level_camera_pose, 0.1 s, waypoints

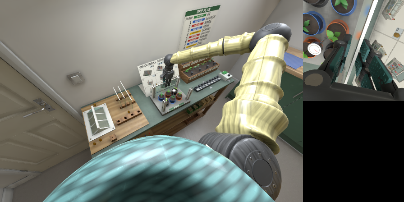R 133 667 693, 1 100 -1, -48 1 88, 20. Base. Head -25 53. Camera 1666, 0 80 60, 100 0 0
R533667423501600499452501588020 B500500500 E500500

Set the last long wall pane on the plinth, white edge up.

R533655423500600500451500587020 E501500
